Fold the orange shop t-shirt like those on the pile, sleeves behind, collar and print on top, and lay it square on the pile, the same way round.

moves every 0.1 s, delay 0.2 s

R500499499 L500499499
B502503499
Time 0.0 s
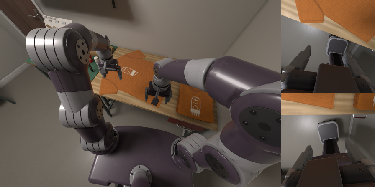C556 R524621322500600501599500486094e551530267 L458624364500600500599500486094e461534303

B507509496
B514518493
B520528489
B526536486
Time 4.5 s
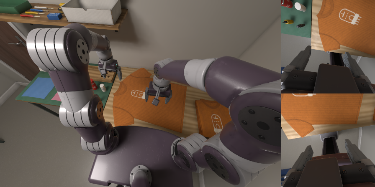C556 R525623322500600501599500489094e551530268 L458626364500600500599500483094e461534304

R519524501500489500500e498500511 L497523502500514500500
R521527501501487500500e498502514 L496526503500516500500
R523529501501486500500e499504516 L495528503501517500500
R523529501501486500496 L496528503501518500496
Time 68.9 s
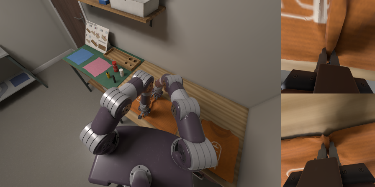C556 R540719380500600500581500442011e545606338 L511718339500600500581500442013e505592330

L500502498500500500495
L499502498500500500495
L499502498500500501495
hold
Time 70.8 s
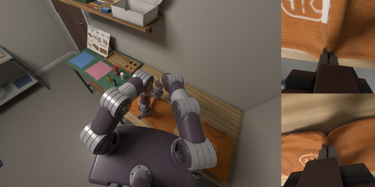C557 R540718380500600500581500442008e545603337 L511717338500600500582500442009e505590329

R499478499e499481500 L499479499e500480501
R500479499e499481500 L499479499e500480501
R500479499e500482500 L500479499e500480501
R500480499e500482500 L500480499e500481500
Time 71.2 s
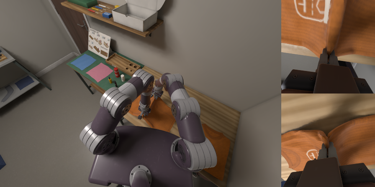C557 R540717379500600500581500442008e545603337 L511717338500600500582500442009e505590329

R500483499e499485500 L500483499e500484501
R500488499e499490501 L500489499e501489502
Re499496501 L499495499e501496502
Le500499501
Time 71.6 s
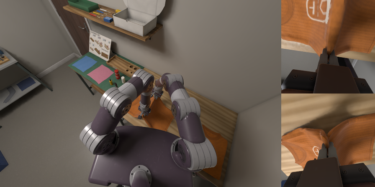C557 R540718380500600500581500442008e545605337 L511717338500600500582500442009e505591329

hold
hold
L500499499
L500499499
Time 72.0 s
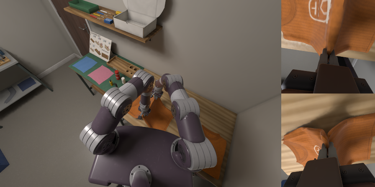C557 R540719379500600500581500442008e545605337 L511718338500600500582500442009e506592330

R499499499
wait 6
R500496499 L500497499
R500494499 L500494499
R500489499 L499489499
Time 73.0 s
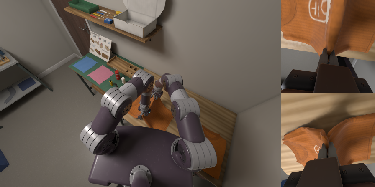C557 R540718379500600500581500442008e545605337 L511718338500600500582500442009e506592330

R500484499 L499485498
R499479499 L499480498
R499476498 L500476499
R499474498 L500474499
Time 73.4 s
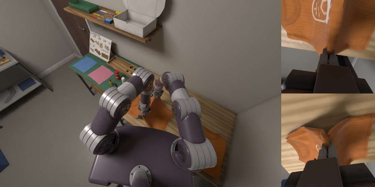C557 R540713379500600500581500442008e545600337 L511713338500600500582500442009e505586329

R500473499 L500473499
R500472499 L500473499
R500472499500499499500 L500473499
R500473499 L499473499
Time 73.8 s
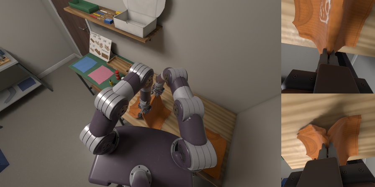C557 R540702379500600500581500442008e545590335 L511702338500600500582500442009e503576326

R499473499500500500500 L499473499
R499472499 L499473498
R500472499 L500473499
R500473499 L501473499
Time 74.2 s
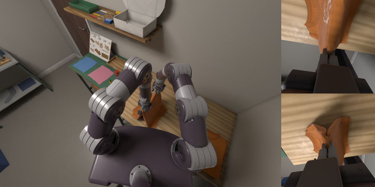C557 R540691379500600500582500442008e546581333 L511690338500600500582500442009e500566322

R500473498 L500474499
R499473499 L500474499
R499473499 L500473499
R499473499 L500473499
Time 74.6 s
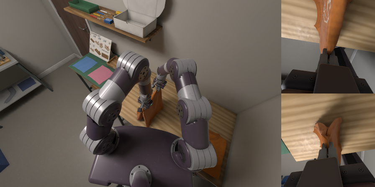C557 R540680379500600500582500442008e546573330 L511679338500600500582500442009e496557317

R500472499 L499473499
R500472499 L500473499
R500473499 L500474498
R500474498 L500474498
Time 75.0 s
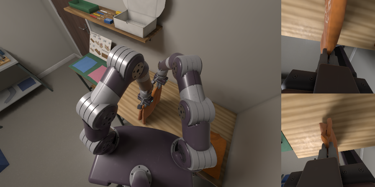C557 R540669380500600500582500442008e546566326 L511668338500600500582500442009e492549311

R500475498 L500475499
R499477499 L500478499
R499482499 L500483499
R499488499 L499488499
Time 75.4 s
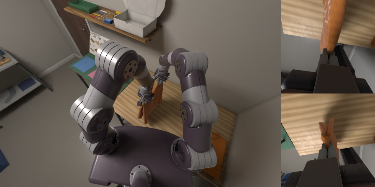C557 R540658379500600500582500442008e547561323 L511658338500600500582500442009e487543306

R500492499 L500492499
L500496499
hold
hold
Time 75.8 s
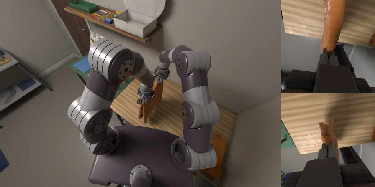C557 R540655380500600500582500442008e547559322 L511655338500600500582500442009e486542304

hold
hold
hold
L499499498
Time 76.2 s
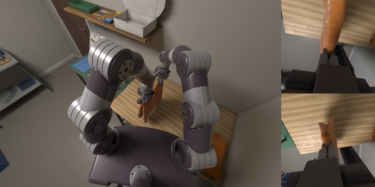C557 R540655379500600500582500442008e547559322 L511655338500600500582500442009e486542304

hold
hold
hold
hold
hold
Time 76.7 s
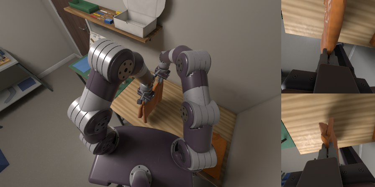C557 R540655379500600500582500442008e547559322 L511655338500600500582500442009e486542304

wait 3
B497495494
B491487484
L502499497 B483476472
B477467460
